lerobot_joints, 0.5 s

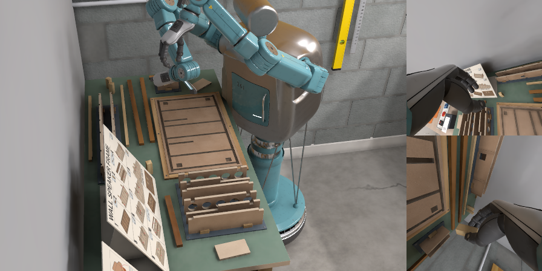R joints 144 19 -134 124 105 -109 90, 359 -291 139, -59 -66 -46, 79 -58 -20, 16, tips 15 31 124, 21 61 126, 5 63 125. L joints 132 -4 -60 54 65 -110 52, 546 -16 404, 0 0 -100, -100 0 0, 32, tips 15 -23 125, 21 -70 125, 4 -70 125. Torso joints 216. Base. Camera 1494 1064 1197, -56 -56 -61, -71 71 1
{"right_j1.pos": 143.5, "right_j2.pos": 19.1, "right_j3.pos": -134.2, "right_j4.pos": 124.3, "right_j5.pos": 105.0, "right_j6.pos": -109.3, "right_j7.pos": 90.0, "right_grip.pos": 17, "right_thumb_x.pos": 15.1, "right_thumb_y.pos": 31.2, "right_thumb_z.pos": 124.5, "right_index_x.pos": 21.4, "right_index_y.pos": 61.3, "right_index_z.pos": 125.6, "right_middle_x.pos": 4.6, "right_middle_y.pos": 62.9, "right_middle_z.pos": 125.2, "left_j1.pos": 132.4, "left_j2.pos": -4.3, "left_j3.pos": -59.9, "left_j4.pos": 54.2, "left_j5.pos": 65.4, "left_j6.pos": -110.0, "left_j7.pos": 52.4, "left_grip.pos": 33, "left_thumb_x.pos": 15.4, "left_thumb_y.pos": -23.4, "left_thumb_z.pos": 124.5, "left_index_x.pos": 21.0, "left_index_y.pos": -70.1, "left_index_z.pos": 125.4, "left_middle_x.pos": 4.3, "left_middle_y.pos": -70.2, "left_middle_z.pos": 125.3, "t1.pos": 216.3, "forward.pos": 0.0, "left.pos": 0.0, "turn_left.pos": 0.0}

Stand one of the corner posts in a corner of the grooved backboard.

{"right_j1.pos": 131.6, "right_j2.pos": 14.6, "right_j3.pos": -139.2, "right_j4.pos": 122.2, "right_j5.pos": 98.9, "right_j6.pos": -102.5, "right_j7.pos": 98.6, "right_grip.pos": 0, "right_thumb_x.pos": 16.1, "right_thumb_y.pos": 40.9, "right_thumb_z.pos": 121.8, "right_index_x.pos": 20.4, "right_index_y.pos": 53.5, "right_index_z.pos": 122.7, "right_middle_x.pos": 4.6, "right_middle_y.pos": 60.2, "right_middle_z.pos": 124.3, "left_j1.pos": 132.3, "left_j2.pos": -4.3, "left_j3.pos": -59.9, "left_j4.pos": 54.3, "left_j5.pos": 65.4, "left_j6.pos": -110.0, "left_j7.pos": 52.4, "left_grip.pos": 32, "left_thumb_x.pos": 15.4, "left_thumb_y.pos": -23.4, "left_thumb_z.pos": 124.6, "left_index_x.pos": 21.0, "left_index_y.pos": -69.9, "left_index_z.pos": 125.5, "left_middle_x.pos": 4.2, "left_middle_y.pos": -69.7, "left_middle_z.pos": 124.9, "t1.pos": 216.4, "forward.pos": 0.0, "left.pos": 0.1, "turn_left.pos": 0.0}
